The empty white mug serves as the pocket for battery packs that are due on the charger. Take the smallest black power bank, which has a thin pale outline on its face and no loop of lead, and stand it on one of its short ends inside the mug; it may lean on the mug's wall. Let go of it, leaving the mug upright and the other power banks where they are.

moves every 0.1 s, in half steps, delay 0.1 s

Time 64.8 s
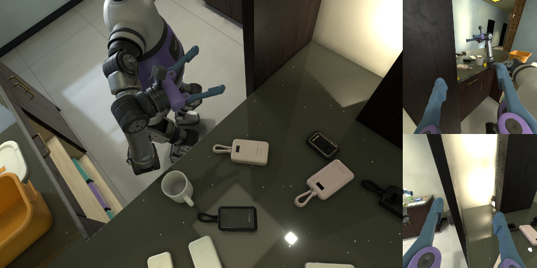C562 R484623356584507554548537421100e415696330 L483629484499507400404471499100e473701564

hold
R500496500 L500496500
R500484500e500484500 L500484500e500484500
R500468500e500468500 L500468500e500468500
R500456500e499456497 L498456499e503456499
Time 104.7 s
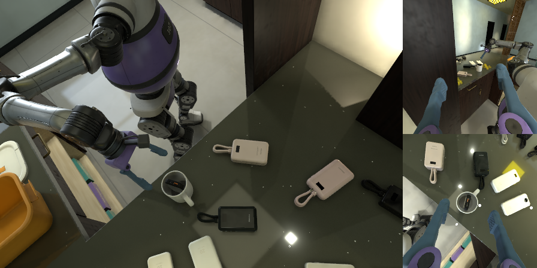C562 R442656305541590484465500406080e346615345 L483604484499507400404471499100e473675564

hold
hold
hold
hold
hold
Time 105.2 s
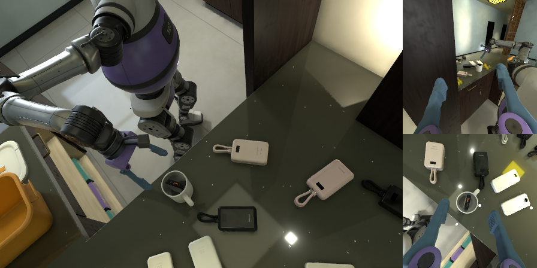C562 R442656305541590484465500406080e346615345 L483604484499507400404471499100e473675564

done
